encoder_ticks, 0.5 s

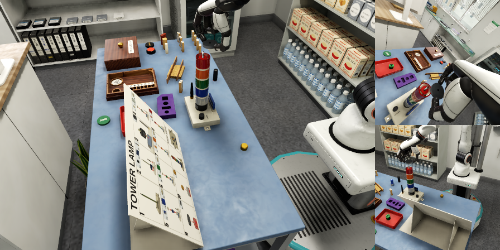R joints 23 -2 96 -49 70 34, 543 -291 290, 1 -3 -100, 40 -91 3, 28, tips 22 33 156, 23 100 158, 9 63 91, -14 61 81, -31 59 73. Torso joints 355. Base. Camera 806 457 710, -16 -68 -71, -97 25 -2
2306,2030,3141,1486,2841,2433,28,22,33,156,23,100,158,9,63,91,-14,61,81,-31,59,73,355,0,0,2048

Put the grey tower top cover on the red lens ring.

2274,2067,3108,1466,2857,2462,24,22,35,155,23,98,157,9,63,90,-14,61,81,-30,59,73,355,0,0,2048
